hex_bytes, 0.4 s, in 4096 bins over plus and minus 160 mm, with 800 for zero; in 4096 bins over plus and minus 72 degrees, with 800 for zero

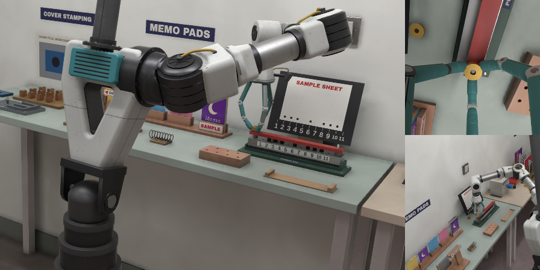R 200 446 1707, 0 100 0, -71 0 -70, 19, tips 0 -16 198, 14 9 198, -14 7 199. Base. Camera 530, 2 27 96, 100 -7 0

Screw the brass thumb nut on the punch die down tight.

8008008008027F7D3FF94800800800800800800800800800800800800
